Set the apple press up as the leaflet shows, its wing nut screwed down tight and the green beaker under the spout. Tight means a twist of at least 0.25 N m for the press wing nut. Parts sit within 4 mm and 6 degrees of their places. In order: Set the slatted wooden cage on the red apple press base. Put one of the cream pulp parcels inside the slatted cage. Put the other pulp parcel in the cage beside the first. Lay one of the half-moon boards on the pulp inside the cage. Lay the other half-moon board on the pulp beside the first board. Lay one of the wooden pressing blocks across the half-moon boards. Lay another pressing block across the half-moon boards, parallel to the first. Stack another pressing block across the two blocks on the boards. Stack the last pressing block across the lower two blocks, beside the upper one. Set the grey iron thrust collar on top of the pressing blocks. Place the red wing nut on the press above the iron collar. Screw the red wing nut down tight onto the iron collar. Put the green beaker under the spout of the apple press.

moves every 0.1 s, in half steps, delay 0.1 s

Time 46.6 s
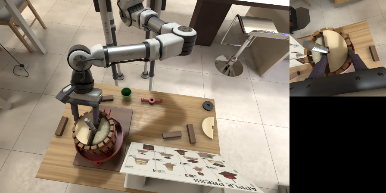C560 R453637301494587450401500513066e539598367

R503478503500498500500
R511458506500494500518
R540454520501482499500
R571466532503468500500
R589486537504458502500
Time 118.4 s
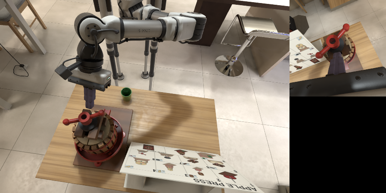C560 R462615304486587452404500527000e545589376

R542502445
R527500423499500499500
R489500418
R452500428
R421500465
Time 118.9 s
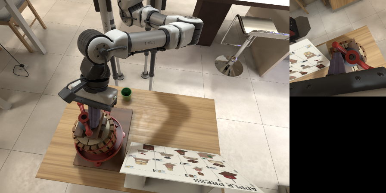C560 R467615288486587453404500527000e542591373

R412500508
R432500553
R463502581e512494510
R511504585
R550504571501500501500
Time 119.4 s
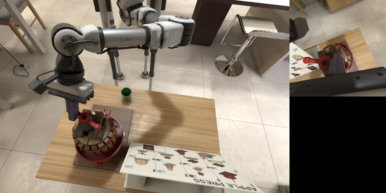C560 R451615297487586451404501527000e534588367

R578504531
R585502489
R567502446
R534500419
R486500417
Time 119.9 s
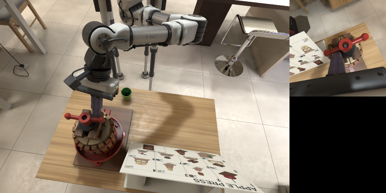C560 R469616296486587452404500527000e547591376

R447502432
R420502470
R413502513
R433500557
R469502584e517496512
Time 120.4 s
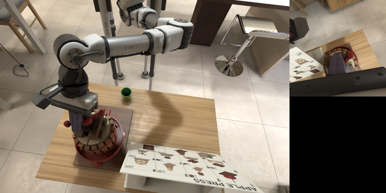C560 R453617288487587452404500527000e533590366

R518502584e548504531
R554504567
R580504527
R584502485
R566502441
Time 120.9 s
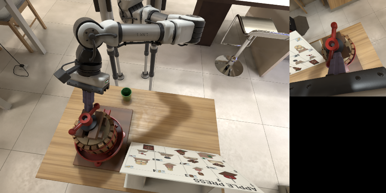C560 R463617302487586451404500527000e544591374

R530500415
R480502417
R441502437
R417500479
R414500520
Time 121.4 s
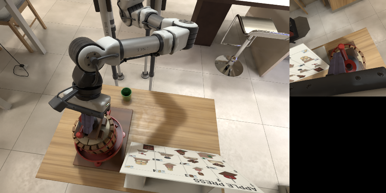C560 R461618285487587453404500527000e538592369

R438500560
R474502584
R523504583
R559504563e565514543
R583504518
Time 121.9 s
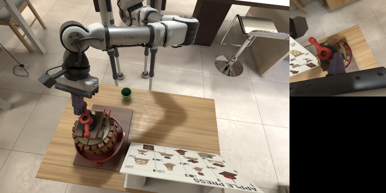C560 R455618301487586452404500527000e538589370

R584504479
R562500437
R521500414
R476500418
R444502437
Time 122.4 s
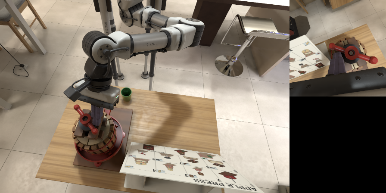C560 R468618290486587453404499527000e545594374

R430500472
R432500500
R449500515
R467500520
R484500515
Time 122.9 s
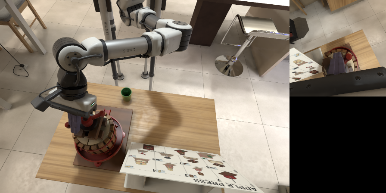C560 R453618286487587452404500527000e532591365

hold
hold
hold
R497500503
R494500505
R493502510
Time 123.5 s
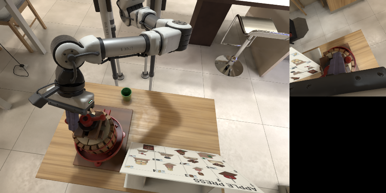C560 R452618288487587452404500527000e532591365

R493502510
R493502510
R495500510
R497500511
R495500513
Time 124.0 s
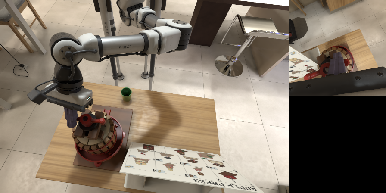C560 R450619290487587452404500527000e532591365

R495500513
R494500511
R494500514
R494502514
R499500499500500500500
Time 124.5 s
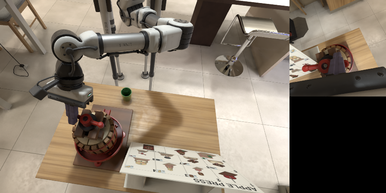C560 R450618293487587452404501527000e533590366

hold
hold
hold
hold
hold
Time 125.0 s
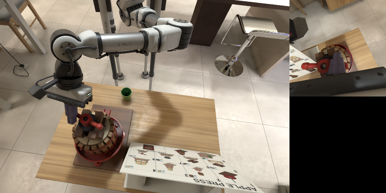C560 R450618293487587452404501527000e532590366

R500500506
R498500510
R498500513
R498500515
R498502515
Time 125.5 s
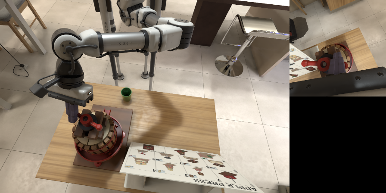C560 R450618294487587452404501526000e533590366

R497502514501502501500
hold
hold
hold
R491502514
R489504518504502499500
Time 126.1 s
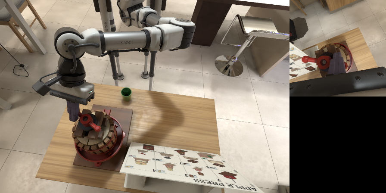C560 R451618295487586451404500527000e534590367

R489504521
R491504522
R491504522
R491504525
hold
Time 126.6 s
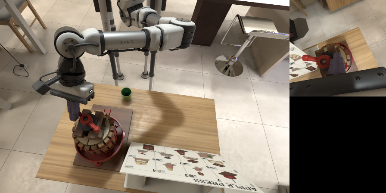C560 R451618295487586451404501527000e535590367

hold
hold
R487504507
R485500495
R489480491
R501460499
